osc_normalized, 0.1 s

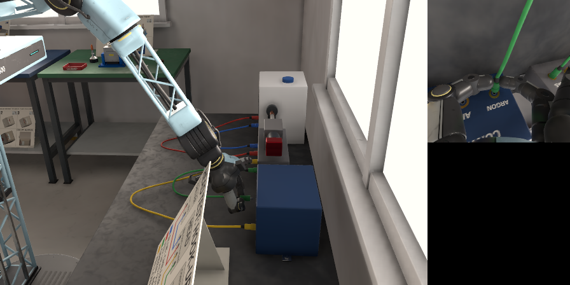R 874 -138 51, 39 33 -86, -3 94 35, 7, tips 0 -21 157, 30 123 159, 0 10 160, -30 126 155. Camera 910 -1201 749, -10 90 -43, 100 9 -4

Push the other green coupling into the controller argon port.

[0.014, 0.000, 0.000, 0.000, 0.000, 0.000, 1.00, 0.000, 0.000, 0.000, 0.000, 0.000, 0.000, 0.000, 0.000, 0.000, 0.000, 0.000, 0.000]
